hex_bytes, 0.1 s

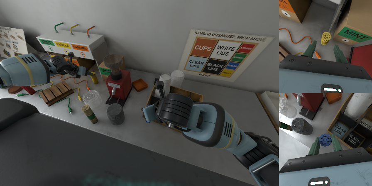R 47 400 253, -23 82 53, 92 0 40, 37. L -371 455 580, 11 75 65, 99 1 -17, 58. Base. Head 17 49. Camera 593, 0 75 66, 100 0 0

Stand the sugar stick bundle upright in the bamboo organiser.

80A92277A79F807883AF7800800800800800800787800800800800800
